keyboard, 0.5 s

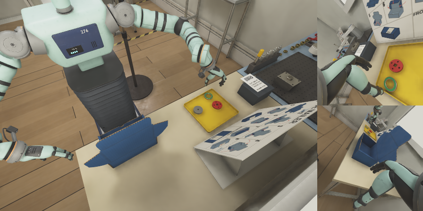R -399 563 175, 0 100 0, 100 0 9, 81, tips 12 -11 103, 18 89 104, 3 90 105. L 259 577 542, 0 100 0, -100 0 -1, 60, tips 12 -3 104, 18 -75 105, 3 -76 105. Base. Camera 1463, -3 81 58, 100 4 0

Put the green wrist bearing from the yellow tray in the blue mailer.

L> a4 f60 s6 x6 thumb 0 -2 0 index 0 2 -1 middle 0 2 0
